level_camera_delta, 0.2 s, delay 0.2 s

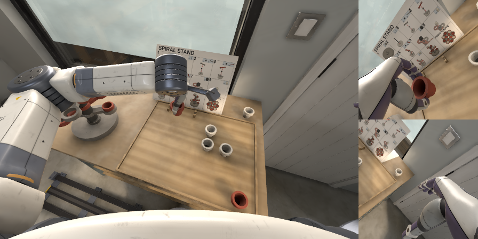R 450 240 178, 0 100 0, 0 0 100, 96, tips 15 -12 123, 21 106 124, 4 106 125, -13 107 122, -28 104 102. L -6 368 358, -16 99 5, -28 0 -96, 47, tips 15 -14 124, 24 -76 126, 6 -76 125, -10 -42 56, -22 -41 51. Base. Head 0 52. Camera 589, 0 79 62, 100 0 0

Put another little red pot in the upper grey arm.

R500500500500500500500 L394470478499465500485t501482497i499509499m499510498r500500500l500500500 B500500500
